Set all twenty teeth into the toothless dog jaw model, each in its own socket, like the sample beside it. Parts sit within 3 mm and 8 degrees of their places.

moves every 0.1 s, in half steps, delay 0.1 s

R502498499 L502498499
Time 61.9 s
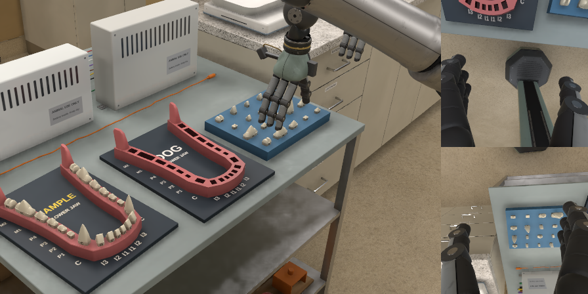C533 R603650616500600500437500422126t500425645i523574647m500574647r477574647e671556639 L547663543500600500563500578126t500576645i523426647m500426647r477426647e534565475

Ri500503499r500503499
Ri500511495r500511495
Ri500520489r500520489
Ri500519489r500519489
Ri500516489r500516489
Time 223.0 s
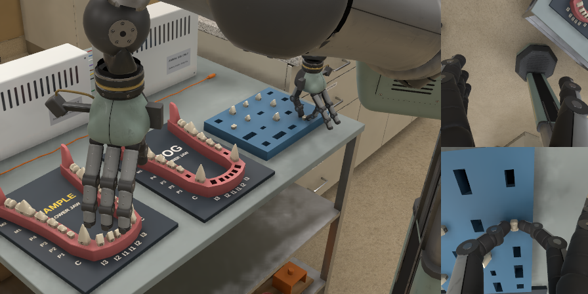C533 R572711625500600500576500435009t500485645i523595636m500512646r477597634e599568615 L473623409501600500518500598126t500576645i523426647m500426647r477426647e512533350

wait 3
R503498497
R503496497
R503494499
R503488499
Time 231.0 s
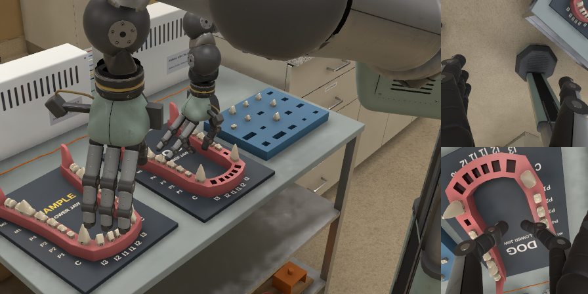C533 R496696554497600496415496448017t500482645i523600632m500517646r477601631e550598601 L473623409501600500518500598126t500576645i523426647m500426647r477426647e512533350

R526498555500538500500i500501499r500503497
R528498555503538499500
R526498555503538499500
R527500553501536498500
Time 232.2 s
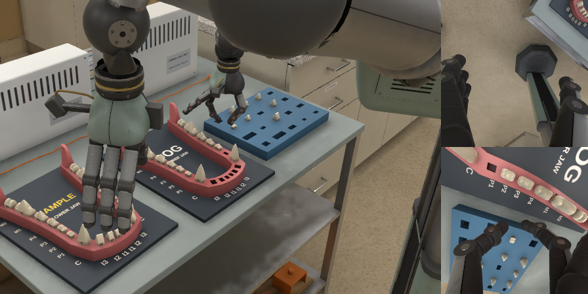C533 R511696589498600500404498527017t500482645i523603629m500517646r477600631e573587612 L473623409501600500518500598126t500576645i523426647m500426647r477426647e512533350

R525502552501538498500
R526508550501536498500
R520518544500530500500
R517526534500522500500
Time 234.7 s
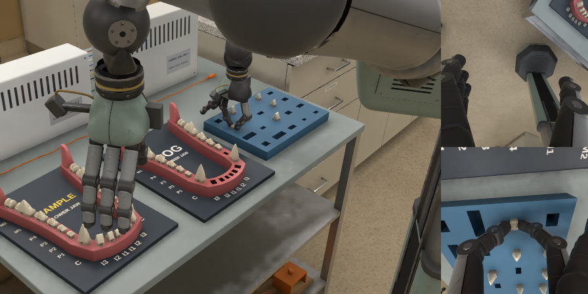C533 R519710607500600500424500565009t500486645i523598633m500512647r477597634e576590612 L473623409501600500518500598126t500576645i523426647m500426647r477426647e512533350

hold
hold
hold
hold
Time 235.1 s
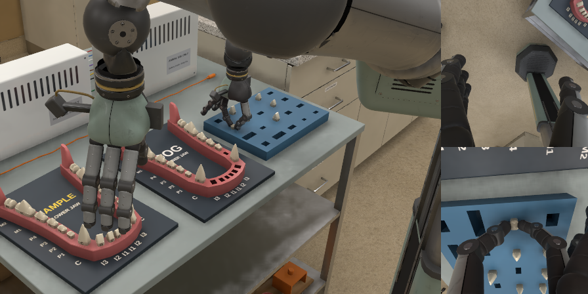C533 R519710608500600500424500565008t500486645i523596634m500512647r477594636e576590612 L473623409501600500518500598126t500576645i523426647m500426647r477426647e512533350

hold
R500500500
R500498500
R500496500
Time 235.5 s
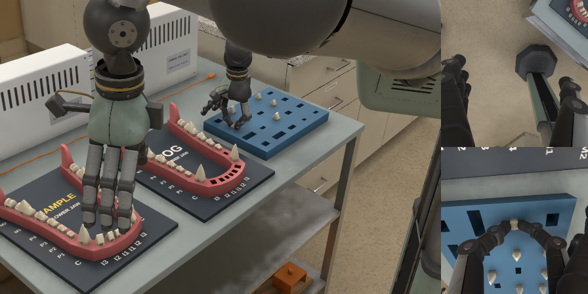C533 R518710608500600500424500565008t500486645i523595635m500512647r477594636e576590612 L473623409501600500518500598126t500576645i523426647m500426647r477426647e512533350

R500494500
R500488500
R501482498
R503480499
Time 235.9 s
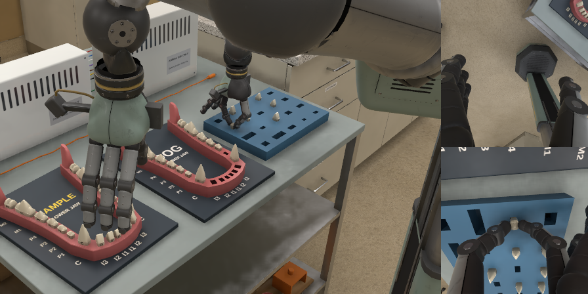C533 R518709608500600500424500565009t500486645i523595635m500512647r477594636e576590612 L473623409501600500518500598126t500576645i523426647m500426647r477426647e512533350

R503482499
R506488496
R509494493
R510500491
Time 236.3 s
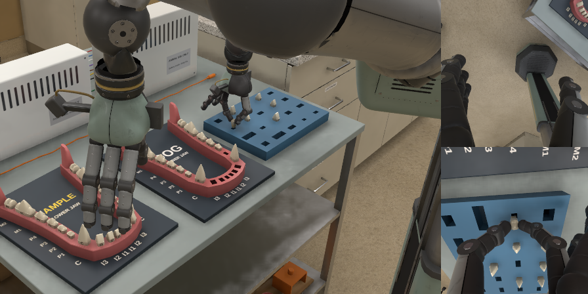C533 R519706607500600500424500565009t500486645i523595635m500512647r477594636e577588612 L473623409501600500518500598126t500576645i523426647m500426647r477426647e512533350

R509506493
R506508496
R503508497
R503506499
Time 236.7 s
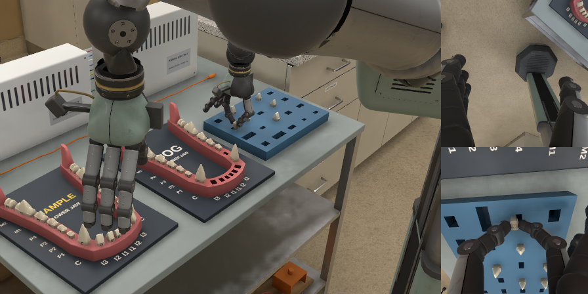C533 R520707606500600500424500565009t500486645i523595635m500512647r477594636e578588613 L473622409501600500518500598126t500576645i523426647m500426647r477426647e512533350

R503502499
R501492496500498500500
R500480494500494500500
R498462489502486501500
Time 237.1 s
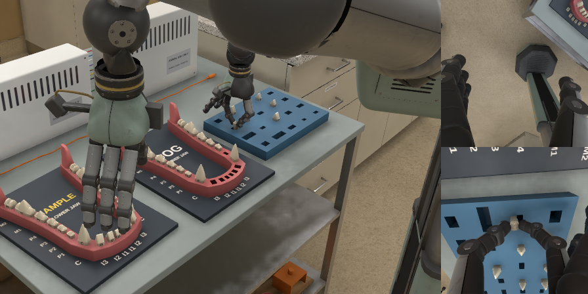C533 R520707606500600500423500564009t500486645i523595635m500512647r477594636e578588612 L473623409501600500518500598126t500576645i523426647m500426647r477426647e512533350

R499452480502478501500
R497462473500472500500e496482505
R496480471500468500500
R492492469500464500500
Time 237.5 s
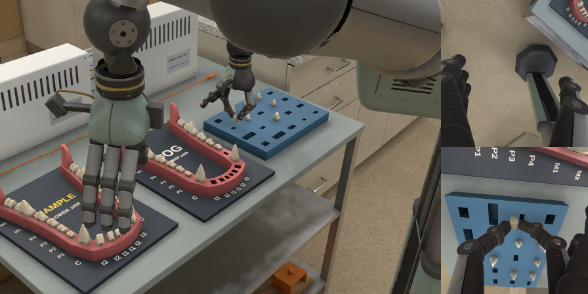C533 R519699602500600500413499549009t500486645i523595635m500512647r477594636e579584614 L473623409501600500518500598126t500576645i523426647m500426647r477426647e512533350

R495496468500464500500
R495498468500464500500
R497498469500464500500
R497498469499464502500
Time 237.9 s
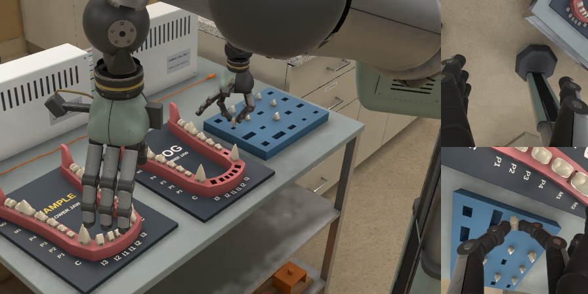C533 R518699596500600501404499527009t500486645i523595635m500512647r477594636e577585613 L473623409501600500518500598126t500576645i523426647m500426647r477426647e512533350

R495498468499464502500
R495500468500464500500
R497500469500464500500
R497500469500464500500
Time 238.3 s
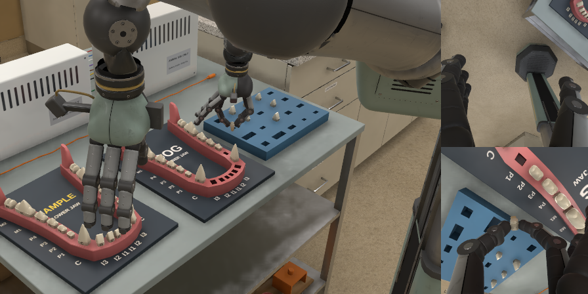C533 R516699588499600500400499496009t500486645i523595635m500512647r477594636e575586613 L473623409501600500518500598126t500576645i523426647m500426647r477426647e512533350

R495498468500464500500
R494498470500464500500
R496498471499464502500
R497498469499466502500
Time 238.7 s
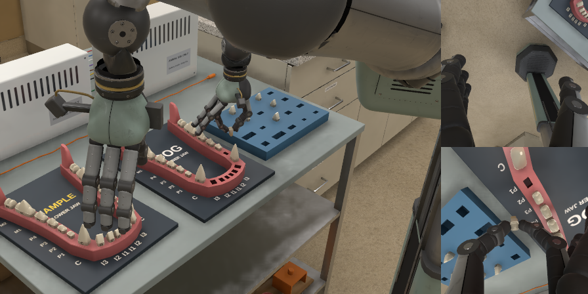C533 R515699582499600500405499469009t500486645i523595635m500512647r477594636e573588612 L473623409501600500518500598126t500576645i523426647m500426647r477426647e512533350

R495498468500466500500
R494498470500464500500
R497498469498464499500
R497500469498464499500e479504494
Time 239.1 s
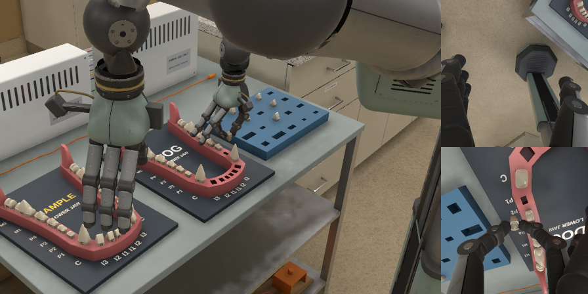C533 R514698575498600499417498445009t500486645i523595635m500512647r477594636e570590611 L473623409501600500518500598126t500576645i523426647m500426647r477426647e512533350

R496502471499466502500
R496508477499472502500
R501514481500478500500
R500514489500488500500
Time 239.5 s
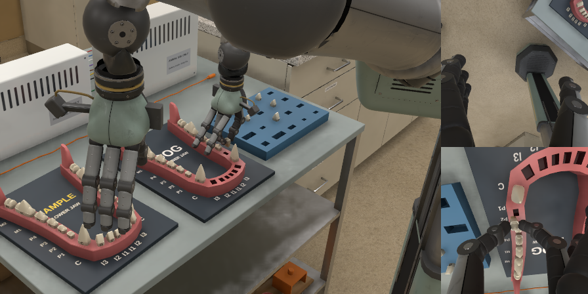C533 R513700569498600498432497427009t500486645i523595635m500512647r477594636e567591610 L473623409501600500518500598126t500576645i523426647m500426647r477426647e512533350

R500510496500496500500
hold
R503500499
hold
hold
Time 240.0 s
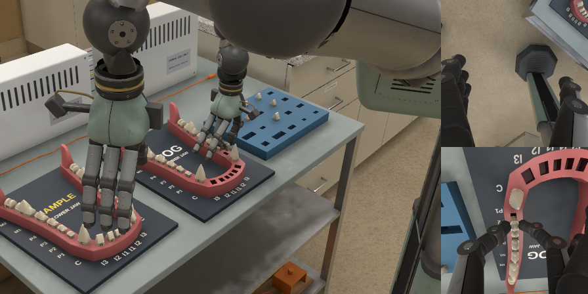C533 R513702568498600498435497424009t500486645i523595635m500512647r477594636e565593609 L473623409501600500518500598126t500576645i523426647m500426647r477426647e512533350

R502500501499500502500
R504504501496500509500
R506506502494500517500
R506506502
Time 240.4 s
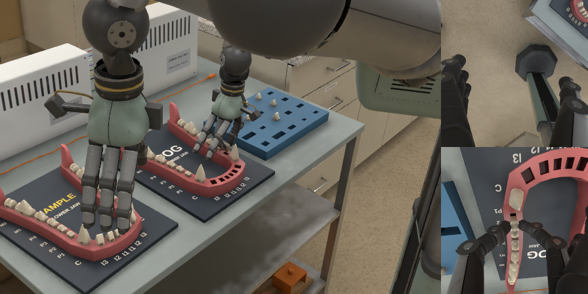C533 R513703569494600496435493425009t500486645i523595635m500512647r477594636e567592609 L473623409501600500518500598126t500576645i523426647m500426647r477426647e512533350

R504506501
R501506498499500502500
R501506498
R502506501
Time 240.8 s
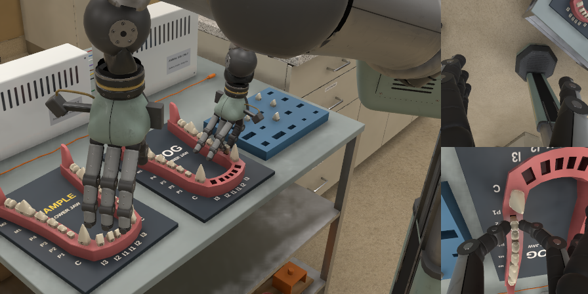C533 R513704569490599495435490425009t500486645i523595635m500512647r477594636e571592610 L473623409501600500518500598126t500576645i523426647m500426647r477426647e512533350

R502506501
R503506499
R503504499
hold
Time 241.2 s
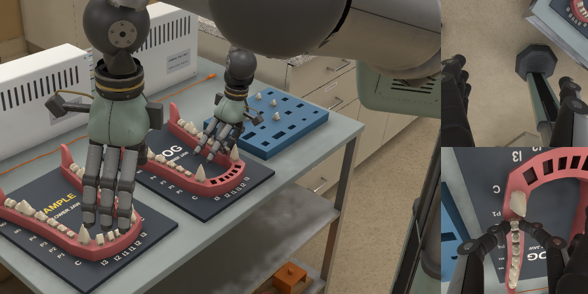C533 R513706569490599495435490425009t500486645i523595635m500512647r477594636e571592610 L473623409501600500518500598126t500576645i523426647m500426647r477426647e512533350

R501500498
hold
hold
R502498501t500501500r500504497
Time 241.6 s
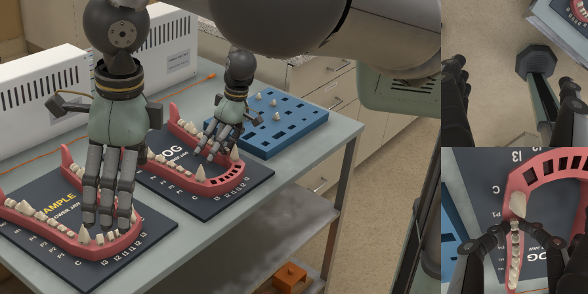C533 R513706569490599495435490425009t500486645i523595635m500512647r477594636e571593610 L473623409501600500518500598126t500576645i523426647m500426647r477426647e512533350

R502496501m500499500r500501499
Rt500499500m500501500r500499500
Rr500499501
R503496499t500499500m500501500r500497502
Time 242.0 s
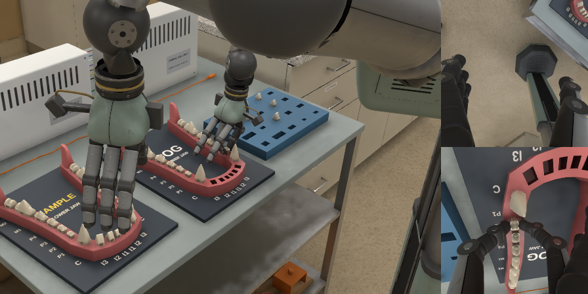C533 R513706569490599495435490425011t500485645i523595635m500513647r477594636e571593610 L473623409501600500518500598126t500576645i523426647m500426647r477426647e512533350

R503492499t500499500m500501500
R500484500t500497500m500503500r500499500
R501476503500498500500t500493500i500502498m500507500r500507495
R503468510500492500500i500505497
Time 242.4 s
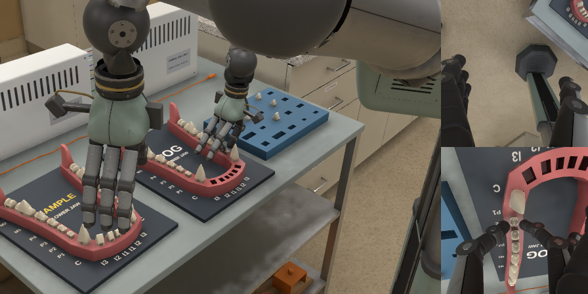C533 R513704569490599495435489425015t500483645i523595635m500515647r477589640e571592610 L473623409501600500518500598126t500576645i523426647m500426647r477426647e512533350

R504464518501486498500i500506496r500506496
R503474531501476498500i500504497r500508493
R504488540501468498500i500502498m500500499r500505496
R506496547501464498500r500506495
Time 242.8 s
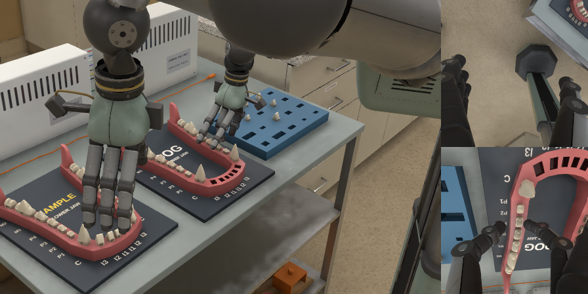C533 R513698574492599494446490416025t500478645i523601631m500521647r477598633e573587612 L473623409501600500518500598126t500576645i523426647m500426647r477426647e512533350

R507498550503462499500i500503497
R507500550503462499500
R505498549503464499500
R505498549503464497500
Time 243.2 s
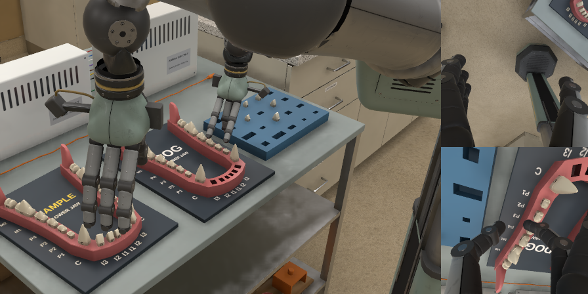C533 R514698585495600493472492404025t500478645i523600632m500520646r477602630e575585613 L473623409501600500518500598126t500576645i523426647m500426647r477426647e512533350

R507498550503462497500
R505498549503462499500
R505498549503462499500
R508498548503462499500
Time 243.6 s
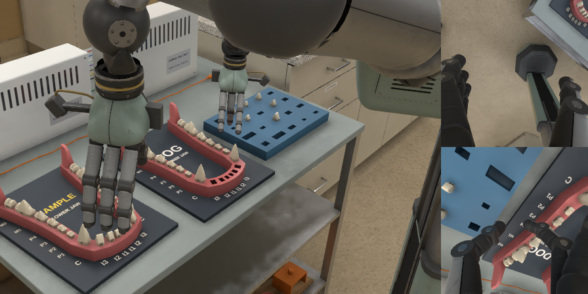C533 R515698596498600494500494400025t500478645i523600632m500520646r477602630e576583614 L473623409501600500518500598126t500576645i523426647m500426647r477426647e512533350

R508498548503462499500
R507498550502462501500
R505498549502462501500
R505498549504464500500
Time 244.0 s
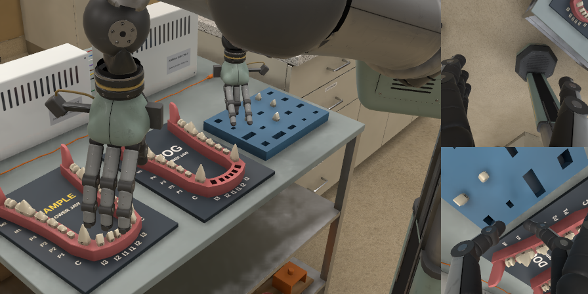C533 R516698607500600495528496404025t500478645i523600632m500520646r477602630e576582614 L473623409501600500518500598126t500576645i523426647m500426647r477426647e512533350

R506498547504462500500
R506498547502462501500
R506498547502462501500
R506500547504464501500
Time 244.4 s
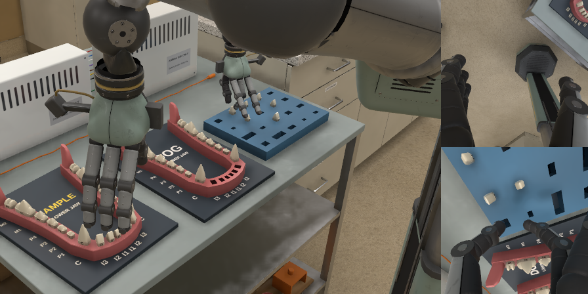C533 R517698618501600497554498416025t500478645i523600632m500520646r477602630e576581614 L473623409501600500518500598126t500576645i523426647m500426647r477426647e512533350

R506502547504464501500
R507510539502470501500
R505518527502476501500e482506497
R504520517502486501500
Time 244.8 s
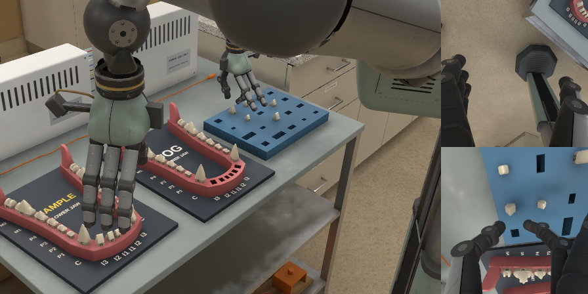C533 R518700627500600499573499432025t500478645i523600632m500520646r477602630e575581614 L473622409501600500518500598126t500576645i523426647m500426647r477426647e512533350

R500512506502494501500
R503506499
R503500499
hold
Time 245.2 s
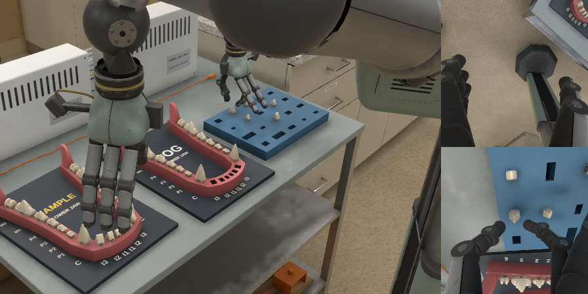C533 R518703629500600500576500435025t500478645i523600632m500520646r477602630e573582614 L473623409501600500518500598126t500576645i523426647m500426647r477426647e512533350

hold
R503510499
R502524501
R502530501
R501528498t500503499i500503498m500499500
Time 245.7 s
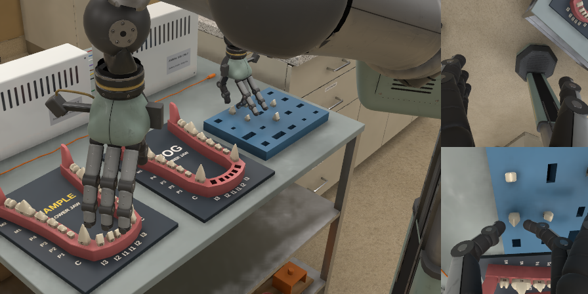C533 R518704629500600500576500435025t500478645i523600632m500520646r477602630e572584613 L473622409501600500518500598126t500576645i523426647m500426647r477426647e512533350

R501522496t500506499m500496500
R501512498t500505500
R501504498t500505500m500496500
Rt500504500m500500501
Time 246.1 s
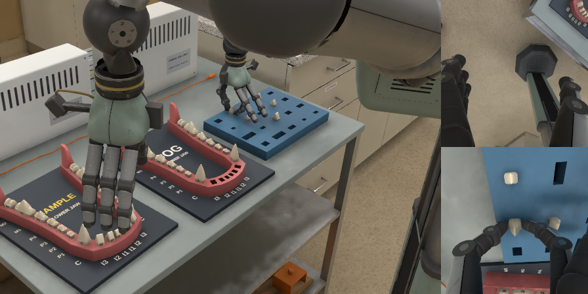C533 R518710629500600500576500435018t500482645i523602630m500518646r477602630e570587612 L473623409501600500518500598126t500576645i523426647m500426647r477426647e512533350

Rt500505500
Rt500501500m500497499
Rt500501499i500496503m500495498r500498501
Rt500502499i500494505m500494498r500497503
